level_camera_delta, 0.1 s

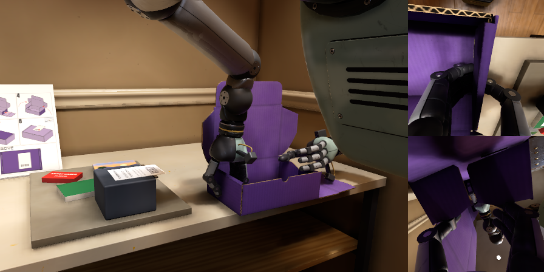R 252 235 846, -88 13 -46, 42 -22 -88, 61, tips 0 -39 145, 23 39 146, 0 40 147, -23 40 146. L 51 293 744, -10 99 3, -89 -8 -45, 3, tips 0 10 141, 23 -11 144, 0 -11 144, -23 -10 144. Base. Camera 321, 0 20 98, 100 -2 0

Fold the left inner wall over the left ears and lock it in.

R501506500498500499506t500495500i500503500m500502500r500503500 L501508500501500494497t500477488i500511497m500512496r500510497 B500500500
